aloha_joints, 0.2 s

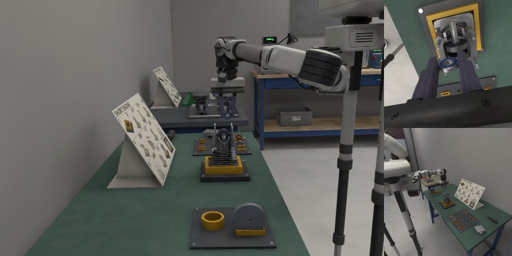R joints -72 99 73 127 73 97 32, 601 40 1046, 1 -1 -100, 100 0 1, 27. Torso joints 666. Base. Camera 666 1247 1290, 5 -97 -23, -100 -4 -4
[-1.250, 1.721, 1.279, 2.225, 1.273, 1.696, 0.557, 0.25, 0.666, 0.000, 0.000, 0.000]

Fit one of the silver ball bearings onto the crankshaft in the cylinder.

[-1.330, 1.721, 1.354, 2.189, 1.326, 1.651, 0.687, 0.00, 0.668, 0.000, 0.000, 0.000]
